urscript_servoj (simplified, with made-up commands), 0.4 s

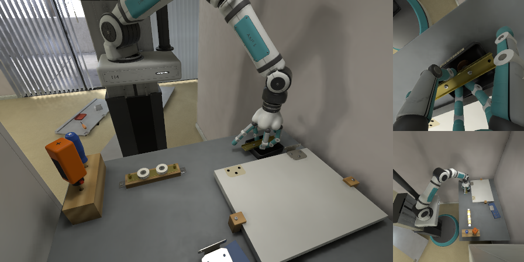R joints -47 53 84 0 42 41, 480 447 37, 0 0 -100, 99 10 0, 26, tips 0 -21 146, 102 -33 138, 11 18 146, -12 18 146, -102 -33 138. Torso joints 774. Camera 923 31 493, -76 26 -59, 31 95 1
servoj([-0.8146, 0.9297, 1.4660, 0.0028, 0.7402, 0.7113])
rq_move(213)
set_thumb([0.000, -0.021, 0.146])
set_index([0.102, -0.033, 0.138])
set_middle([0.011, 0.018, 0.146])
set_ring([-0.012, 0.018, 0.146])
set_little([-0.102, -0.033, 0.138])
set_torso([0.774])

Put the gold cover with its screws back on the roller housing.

servoj([-0.8150, 0.9086, 1.4736, 0.0029, 0.7536, 0.7117])
rq_move(236)
set_thumb([0.000, -0.005, 0.138])
set_index([0.093, -0.030, 0.143])
set_middle([0.006, 0.006, 0.140])
set_ring([-0.006, 0.007, 0.140])
set_little([-0.093, -0.030, 0.143])
